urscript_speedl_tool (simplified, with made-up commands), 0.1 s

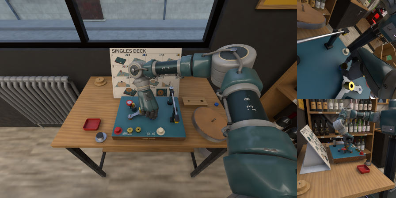R 14 465 346, 0 100 -1, 38 0 -92, 10, tips 16 29 124, 16 64 125, 6 44 68, -10 40 60, -21 39 54. Base. Camera 1346, 0 71 70, 100 0 0

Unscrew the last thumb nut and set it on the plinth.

speedl(in_tool([0.000, 0.000, -0.006, 0.00, 0.00, -1.91]), a=5)
rq_move(255)
set_thumb([0.000, 0.000, 0.000])
set_index([0.000, 0.000, 0.000])
set_middle([0.000, 0.000, -0.010])
set_ring([0.000, 0.000, 0.000])
set_little([0.000, 0.000, 0.000])
set_base([0.000, 0.000, 0.00])
